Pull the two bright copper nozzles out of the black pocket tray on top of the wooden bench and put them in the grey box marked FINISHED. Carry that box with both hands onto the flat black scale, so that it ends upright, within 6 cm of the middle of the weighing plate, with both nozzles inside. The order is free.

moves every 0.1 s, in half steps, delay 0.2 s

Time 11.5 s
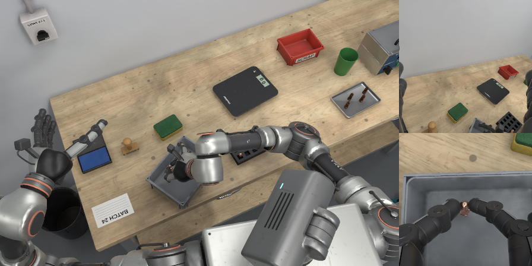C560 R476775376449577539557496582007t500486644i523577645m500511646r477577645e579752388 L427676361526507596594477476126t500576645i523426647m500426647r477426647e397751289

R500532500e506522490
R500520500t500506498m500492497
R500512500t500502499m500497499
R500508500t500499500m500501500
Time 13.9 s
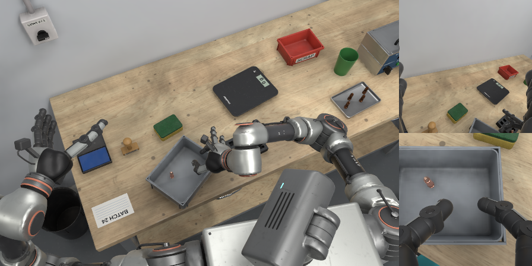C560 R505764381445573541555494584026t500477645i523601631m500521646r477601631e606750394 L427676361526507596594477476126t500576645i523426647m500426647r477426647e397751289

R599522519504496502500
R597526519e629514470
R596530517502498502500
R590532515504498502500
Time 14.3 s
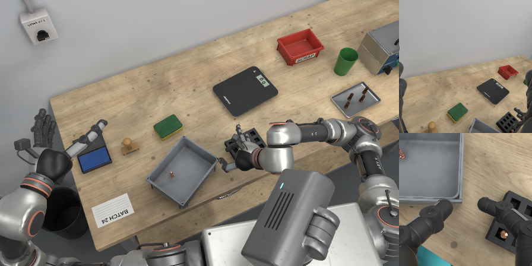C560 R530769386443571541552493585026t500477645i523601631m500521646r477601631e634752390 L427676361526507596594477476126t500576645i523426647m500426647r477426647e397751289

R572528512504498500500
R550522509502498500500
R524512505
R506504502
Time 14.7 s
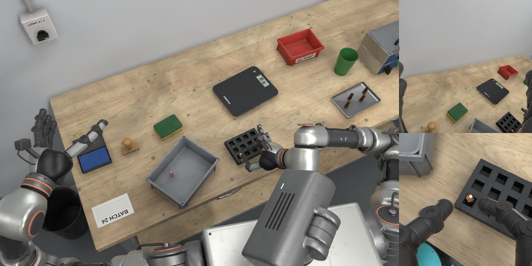C560 R544774388441569542551492585026t500477645i523601631m500521646r477601631e657752381 L428675361526507596594477476126t500576645i523426647m500426647r477426647e397751289

hold
hold
R490516508
R482530513
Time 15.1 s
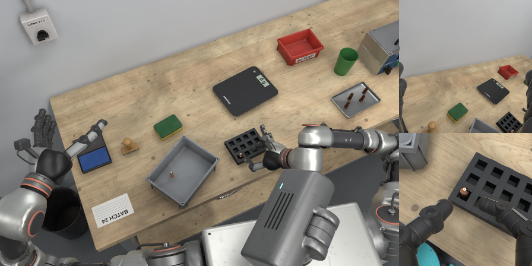C560 R543775389441569542551492585026t500477645i523601631m500521646r477601631e658751380 L427675361526507596594477476126t500576645i523426647m500426647r477426647e397751289

R477536517500498500500
R477534517
R484528512
R490518506t500502500i500502498m500498500r500502498
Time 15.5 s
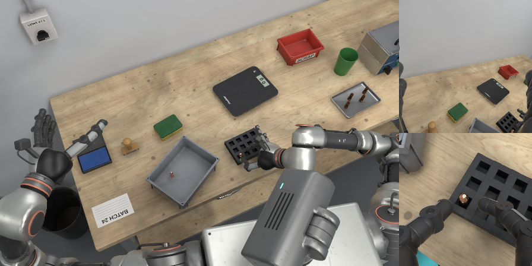C560 R539782392441569541550492586026t500477645i523601631m500521646r477601631e655755380 L427676361526507596594477476126t500576645i523426647m500426647r477426647e397751289

R494510504t500505500m500496500
R496506502
Rt500505500m500496500r500502498
R500500500t500505500m500496500
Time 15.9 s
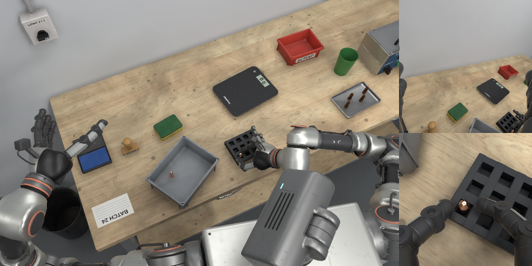C560 R537784393441569541550492586020t500480645i523600631m500518646r477601631e654757380 L427675361526507596594477476126t500576645i523426647m500426647r477426647e397751289

Rt500505500m500496500
Rt500505500m500496500
Rt500505500m500496500
Rt500502500m500496500
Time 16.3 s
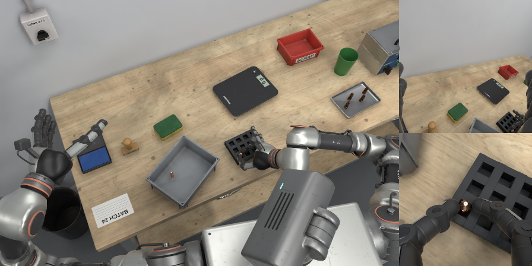C560 R537784393441569541550492586011t500485645i523600632m500514646r477600631e654757380 L427675361526507596594477476126t500576645i523426647m500426647r477426647e397751289

R500496500t500502499i500502498m500496498r500502498
R500480500t500505497i500499500m500491496r500499500
R500458500t500508496i500496503m500488494r500496503
R498434500i500494505r500494505
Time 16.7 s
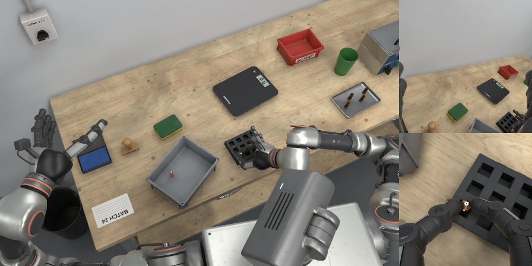C560 R537783393441569541550492586009t500486645i523599632m500512646r477599632e653756380 L427675361526507596594477476126t500576645i523426647m500426647r477426647e397751289

R492418500t500508497i500495504m500489496r500495504
R472422493498500500500i500497502r500496503
R447436480496498498500i500497502
R423462472496498496500r500497502
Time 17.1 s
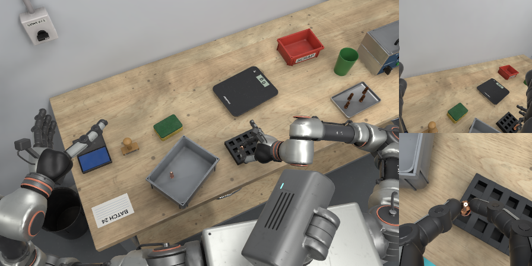C560 R535767392441569541550492586007t500487644i523592638m500512646r477592638e647749387 L427675361526507596594477476126t500576645i523426647m500426647r477426647e397751289

R405486465496498496500i500497502
R399498463496498496500
R401500463496498498500
R401500463496498498500r500499501
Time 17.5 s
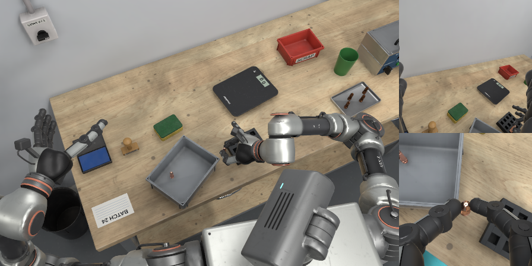C560 R516762385442573537549494587007t500487644i523588640m500512646r477589640e621748395 L427676361526507596594477477126t500576645i523426647m500426647r477426647e397751289

R401502461496498496500
R401502463496498496500
R407504463
R425504470498498500500
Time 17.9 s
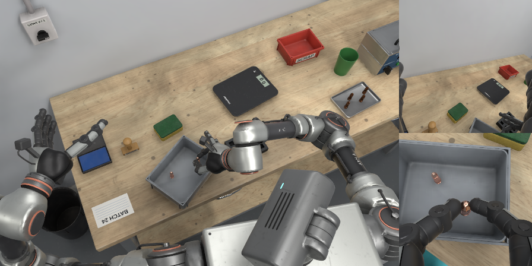C560 R494762377444576534548495588007t500487644i523587641m500512646r477588641e595746395 L427675361526507596594477477126t500576645i523426647m500426647r477426647e397751289

R447504478498498500500
R472502489
hold
hold
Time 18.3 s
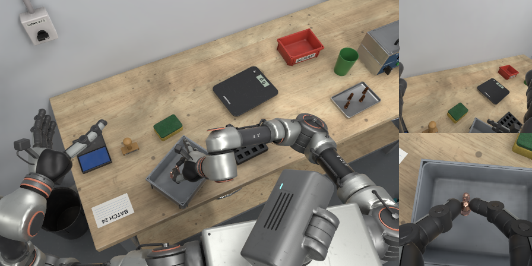C560 R481763372445577533547496588007t500487644i523587641m500512646r477587642e582745392 L427676361526507596594477476126t500576645i523426647m500426647r477426647e397751289

hold
R502520500e504518494
R502542500
R500560500
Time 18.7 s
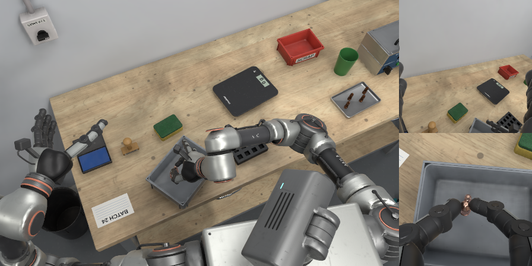C560 R481765372444576533547496588007t500487644i523587641m500512646r477587642e583746391 L427675361526507596594477476126t500576645i523426647m500426647r477426647e397751289

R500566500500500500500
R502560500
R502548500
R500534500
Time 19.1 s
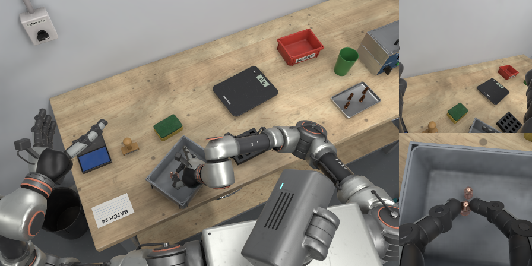C560 R482778372445577533547496588007t500487644i523587641m500512646r477587642e586753389 L427675361526507596594477476126t500576645i523426647m500426647r477426647e397751289

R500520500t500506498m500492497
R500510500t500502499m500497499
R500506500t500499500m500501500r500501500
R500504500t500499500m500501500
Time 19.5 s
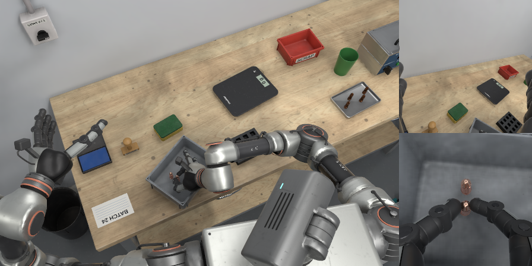C560 R482783372445576533547496588008t500487645i523587641m500512646r477587642e587755389 L427675361526507596594477476126t500576645i523426647m500426647r477426647e397751289

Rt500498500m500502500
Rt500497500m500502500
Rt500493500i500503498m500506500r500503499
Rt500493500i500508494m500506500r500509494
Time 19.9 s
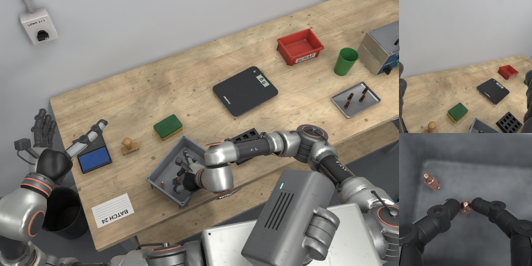C560 R481784372445576533547496588012t500485645i523587641m500514646r477587641e588756388 L427675361526507596594477476126t500576645i523426647m500426647r477426647e397751289

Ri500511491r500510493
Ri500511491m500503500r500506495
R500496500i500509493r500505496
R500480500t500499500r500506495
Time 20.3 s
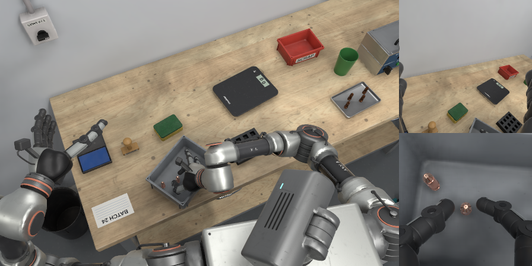C560 R482784372445577533547496588024t500478645i523598633m500520646r477596635e588756389 L427676361526507596594477476126t500576645i523426647m500426647r477426647e397751289

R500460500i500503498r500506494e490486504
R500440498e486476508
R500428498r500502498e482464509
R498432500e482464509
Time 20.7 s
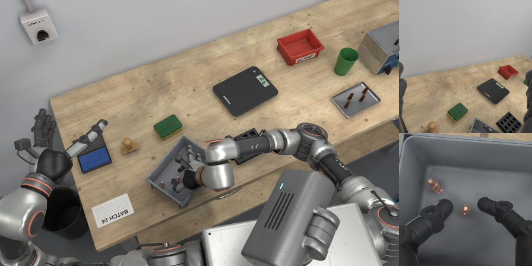C560 R482776372444576533547496588025t500478645i523602630m500521646r477600632e586752390 L427676361526507596594477476126t500576645i523426647m500426647r477426647e397751289

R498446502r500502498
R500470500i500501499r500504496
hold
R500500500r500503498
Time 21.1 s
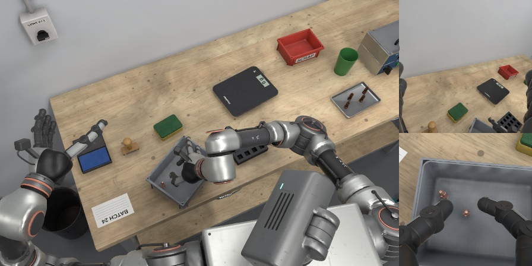C560 R482764372445577533547496588026t500478645i523602630m500521646r477599633e583746391 L427676361526507596594477476126t500576645i523426647m500426647r477426647e397751289

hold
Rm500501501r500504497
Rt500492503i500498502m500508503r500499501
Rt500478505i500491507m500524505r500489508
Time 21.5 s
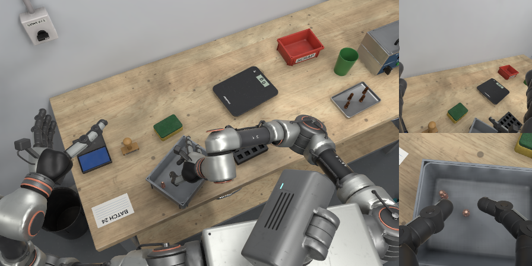C560 R482764372445576533547496588026t500478645i523601630m500521646r477601631e583746391 L427675361526507596594477476126t500576645i523426647m500426647r477426647e397751289

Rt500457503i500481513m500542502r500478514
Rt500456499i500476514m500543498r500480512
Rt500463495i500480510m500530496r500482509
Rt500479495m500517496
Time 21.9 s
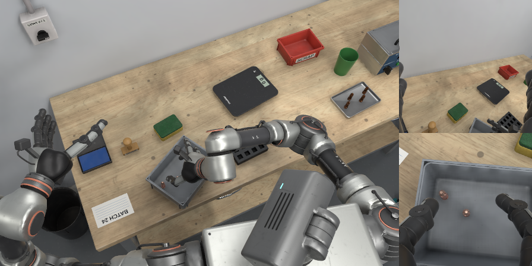C560 R482764372445576533547496588093t500446650i523586642m500557651r477584642e583746391 L427675361526507596594477476126t500576645i523426647m500426647r477426647e397751289

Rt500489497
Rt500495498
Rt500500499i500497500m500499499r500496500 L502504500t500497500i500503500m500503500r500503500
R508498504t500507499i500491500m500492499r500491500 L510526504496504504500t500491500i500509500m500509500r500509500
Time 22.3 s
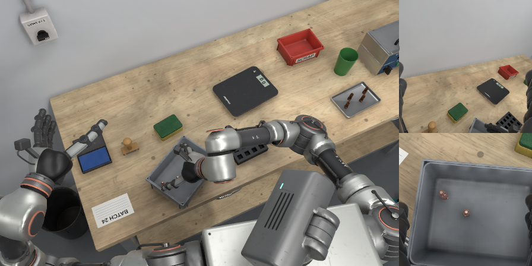C560 R482764372445576533547496588126t500426646i523574646m500573647r477574646e583746391 L427676361526507596594477476126t500576645i523426647m500426647r477426647e397751289

R516496508500502502500t500511499i500488500m500489499r500488500 L520552507490510510500t500488500i500512500m500512500r500512500
R522494513500504502500t500511500i500488500m500489500r500488500 L530574511486514514500t500489500i500511500m500511500r500511500
R528494515502504502500t500509500i500489500m500488500r500488500 L536590513483514518500t500491500i500511500m500511500r500511500
R534492517502506504500t500507500i500488500m500488500r500488500 L536596513481516517500t500493500i500511500m500511500r500511500
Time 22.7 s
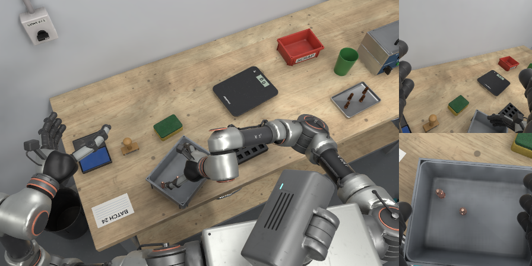C560 R485763374444576534548496587107t500436645i523561647m500561647r477561647e586746392 L432689363532517593594482471107t500564645i523439647m500439647r477439647e399757289

R537492521500506504500t500506500i500488500m500488500r500488500 L536598513479516517500t500494500i500511500m500511500r500511500
R541496521500506504500t500506500i500488500m500488500r500488500 L538598513481516517500t500494500i500511500m500511500r500511500
R541498521502506504500t500507500i500488500m500488500r500488500 L536596513481516517500t500493500i500511500m500511500r500511500
R541498521502506504500t500508499i500488500m500488500r500488500e546512503 L536598511481516517500t500492499i500511500m500511500r500511500
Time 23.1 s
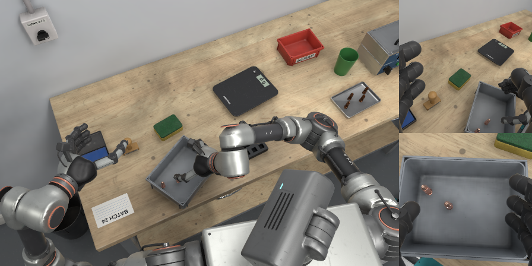C560 R493762377443574537552497586089t500442646i523549647m500549647r477549647e595746394 L440708366538531587592489463090t500558646i523450647m500450647r477450647e405767287

R541500523502506504500t500509499i500488500m500488500r500488500 L534598511482516515500t500491499i500512500m500512500r500512500
R541502523502506504500t500510500i500488500m500488500r500488500 L534598513484514516500t500490500i500512500m500512500r500512500
R539504521500506504500t500511500i500489500m500490500r500490500 L534598513483514518500t500490500i500512500m500512500r500512500
R539508519500506504500t500511500i500495500m500495500r500495500 L534598511484514516500t500490500i500505500m500505500r500505500
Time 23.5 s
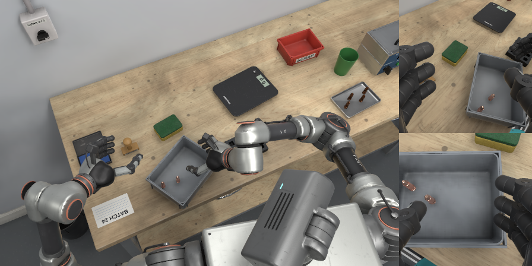C560 R503762383442571541556498583064t500452645i523534647m500533647r477533647e605748395 L448733369543549576588496453066t500548645i523465647m500465647r477465647e411774283

R537510519502506504500t500510500i500496500m500496500r500496500 L532598511484514516500t500490500i500505500m500505500r500505500
R532510517502504504500t500512500 L532598511484514516500t500489500
R524508515500502504500t500504500i500499500m500499500r500499500 L530594511484512516500t500488500
R518508511500502502500t500503499i500497499m500497499r500497499 L524576509488510512500t500494499i500505499m500505499r500505499
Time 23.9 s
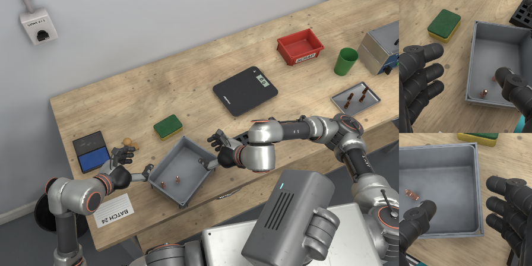C560 R510764387442569543559499581050t500462645i523529647m500529647r477529647e616750394 L455752371545561566583499444051t500539645i523470647m500470647r477470647e415778279

R512506506t500502500i500499500m500499500r500499500 L516554506492508508500t500498500i500501500m500501500r500501500
R506504502500502500500t500505500 L508530502t500498500i500501500m500501500r500501500
Rm500501500 L502508500498500502500t500490498i500504499m500504499r500504499
Rt500501500 Lt500498500i500499500m500499500r500499500
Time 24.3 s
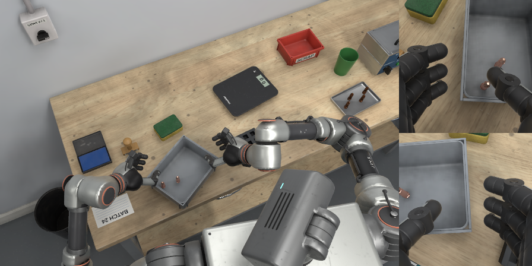C560 R513765388442569544560500580044t500466645i523528647m500527646r477527647e620751394 L459765372544568559580500440043t500533645i523473647m500473647r477473647e416780277

Rt500503500i500498500m500498500r500498500 Lt500499500i500499500m500499500r500499500
R498502502t500503500i500497500r500497500 L500504502t500499500i500502500m500502500r500502500
R488520510t500505500i500495500m500495500r500495500 L508522512t500496500i500505500m500505500r500505500
R477542519t500505500i500495500m500495500r500495500 L515540522i500505500m500505500r500505500e524522505
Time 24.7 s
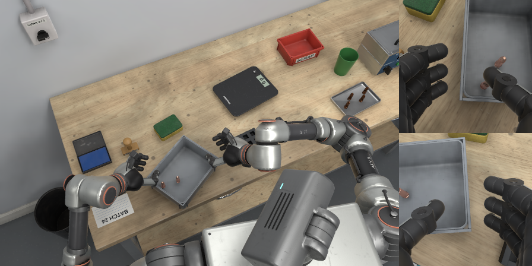C560 R512765388442569544560500580040t500469645i523526647m500527646r477526647e620751394 L459765372544568559580500440038t500529645i523473646m500473646r477473646e416779277

R469556525t500505500i500496500m500495500r500496500 L519554531t500496500i500504500m500504500r500504500e530528505
R469560525502498502500t500505500 L521558531t500499500i500501500m500501500r500501500e530528501
R475548519t500503500i500498500m500499500r500498500 L517550523500498500500t500492498i500504499m500504499r500504499
R486536510t500509498i500495499m500496499r500495499 L512534514t500496500i500504500m500504500r500504500
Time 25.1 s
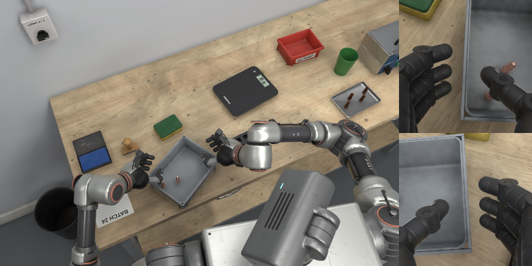C560 R506776393441568544560500580030t500474645i523522647m500522646r477522647e618756391 L463776378544568558580500440029t500525645i523478646m500478646r477478646e421785278

R492520504t500504500i500495500m500496500r500495500 L506520506i500504500m500504500r500504500
R498510502t500505500i500495500m500496500r500495500 L502510502t500497501i500504501m500504501r500504501
R500504502t500503501i500496501m500496501r500496501 Lt500497501i500504501m500504501r500504501
Rt500504500i500495500m500496500r500495500 Lt500496500i500505500m500505500r500505500
